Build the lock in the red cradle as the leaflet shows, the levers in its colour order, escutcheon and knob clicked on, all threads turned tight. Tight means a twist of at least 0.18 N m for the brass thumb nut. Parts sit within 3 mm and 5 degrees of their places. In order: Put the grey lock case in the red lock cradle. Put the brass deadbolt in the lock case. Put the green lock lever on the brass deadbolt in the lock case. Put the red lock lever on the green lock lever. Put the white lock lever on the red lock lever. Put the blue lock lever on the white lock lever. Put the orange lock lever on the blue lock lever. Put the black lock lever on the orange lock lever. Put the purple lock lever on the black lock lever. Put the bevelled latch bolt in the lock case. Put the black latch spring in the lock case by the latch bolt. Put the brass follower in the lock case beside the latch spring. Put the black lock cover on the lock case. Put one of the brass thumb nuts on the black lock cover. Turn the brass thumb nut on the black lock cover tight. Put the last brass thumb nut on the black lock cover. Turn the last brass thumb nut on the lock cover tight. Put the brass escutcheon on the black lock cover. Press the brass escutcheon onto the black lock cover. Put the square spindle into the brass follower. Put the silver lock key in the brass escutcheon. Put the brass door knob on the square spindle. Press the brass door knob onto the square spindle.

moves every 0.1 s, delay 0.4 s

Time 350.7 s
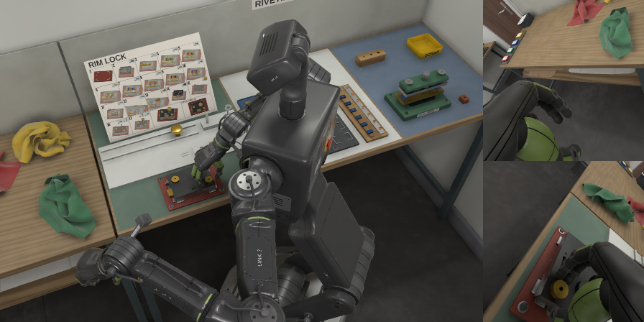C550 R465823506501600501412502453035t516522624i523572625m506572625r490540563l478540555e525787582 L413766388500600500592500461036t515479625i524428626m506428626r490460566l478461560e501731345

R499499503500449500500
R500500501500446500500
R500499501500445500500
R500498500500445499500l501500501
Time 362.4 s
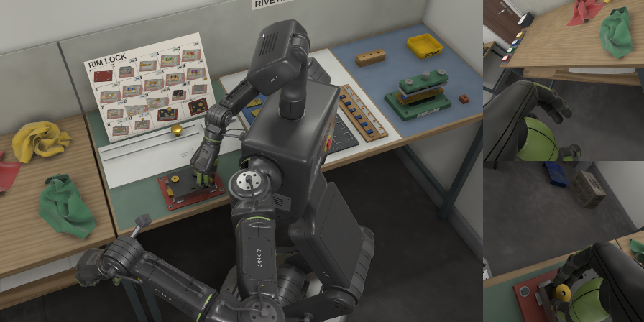C550 R465824505500600500447500415016t514531624i524559624m507564626r490543556l478542551e519777588 L413766387500600500592500461036t515479625i524428626m506428626r490460566l478461560e501731345

R500500501500518500500
R499500502500511500500
Rt510522492m498484493
hold
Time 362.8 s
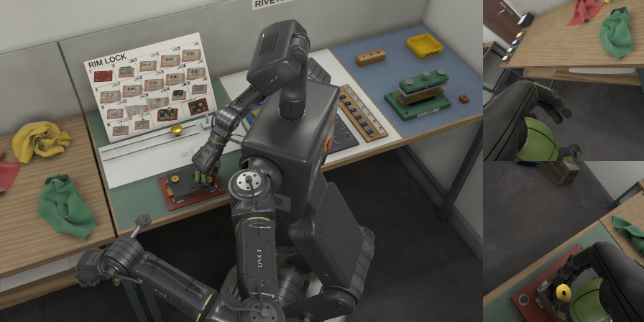C550 R465823505500600500424500435016t512531624i524558624m508565626r490543556l478542551e524783585 L413766387500600500592500461036t515479625i524428626m506428626r490460566l478461560e501731345

R500500501500501499500
hold
hold
R500500502501507500500t511522492
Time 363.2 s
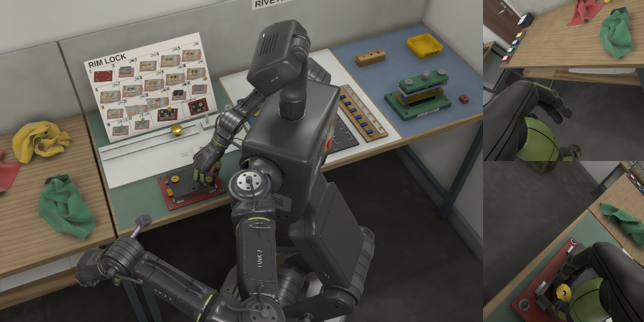C550 R465824505500600500418499442015t512531624i524558624m506565626r490543556l478542551e525785584 L413766387500600500592500461036t515479625i524428626m506428626r490460566l478461560e501731345

R500500501501513500500
R500500501500516500500e500511490
R500500503500517500500t503516494m500482492
R500500504500516500500t494510496i499496498m500486495
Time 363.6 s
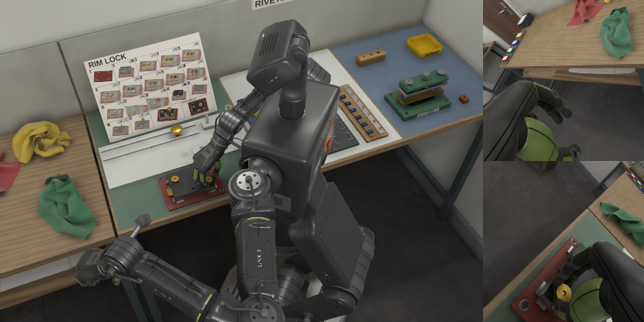C550 R465824505500600500417500444016t513531624i524558624m506565626r490543556l478542551e525785584 L413766388500600500592500461036t515479625i524428626m506428626r490460566l478461560e501731345

R501500504501515500500t494507498
R502500504501510500500t494508497i499495498
Ri499494499m499486495
Rt495509496i499494498m499485494
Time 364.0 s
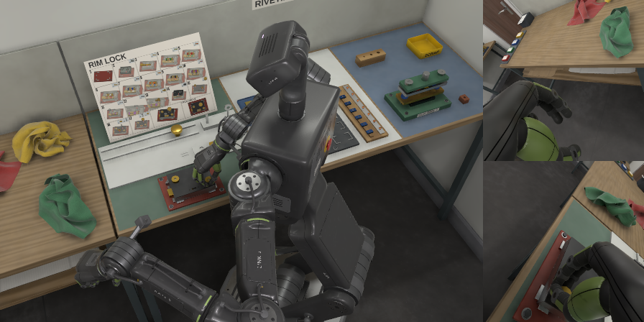C550 R464824504500600500407500464000t524545619i523556624m507563625r490543556l478542551e525790580 L413766387500600500592500461036t515479625i524428626m506428626r490460566l478461560e501731345

hold
hold
Rt494502499i500499499m498490495r500499502l500499501
Rt493488503i501508501m499500498r500498506l501499503
